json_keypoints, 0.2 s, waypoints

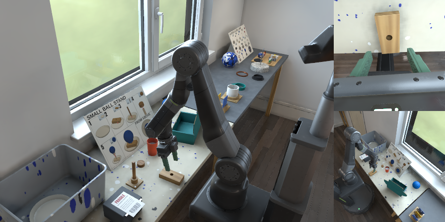R 349 -27 95, -26 -2 -97, 9 -100 0, 70. Base. Camera -146 806 976, 46 -72 -52, -84 -55 2
{"arm": {"points": [379.5, -23.9, 211.1, 344.8, 18.0, 95.0, 352.5, -71.9, 95.3]}, "base": [0.0, 0.0, 0.000]}

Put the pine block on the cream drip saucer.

{"arm": {"points": [379.3, -24.5, 206.7, 344.5, 17.5, 90.7, 352.2, -72.4, 90.9]}, "base": [0.0, -0.2, 0.000]}
